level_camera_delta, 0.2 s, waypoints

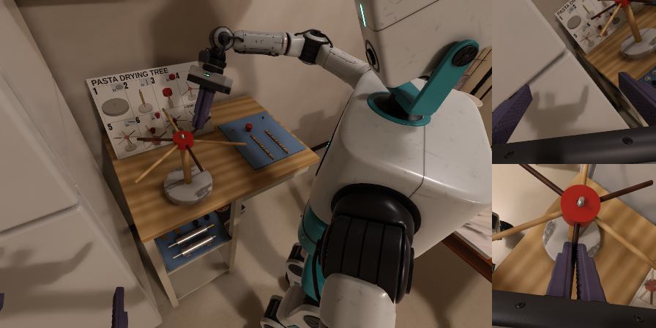R -111 481 629, -24 86 -45, -89 0 47, 8. L -221 399 96, -38 33 87, 88 43 21, 128. Base. Camera 716, 6 72 69, 100 -9 0

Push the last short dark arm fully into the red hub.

R497500496500500500492 L500500500
